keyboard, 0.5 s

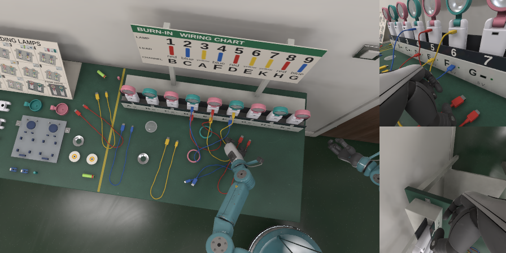R 603 1234 255, -71 -15 69, -12 99 9, 12, tips 17 28 106, 17 66 108, 6 44 74. L 223 1328 251, 39 80 46, 77 0 -64, 16, tips 17 -25 106, 17 -69 108, 7 -44 74. Base. Camera 1357, 1 97 24, 100 -1 0

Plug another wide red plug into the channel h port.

L> d11 f24 w13 q1
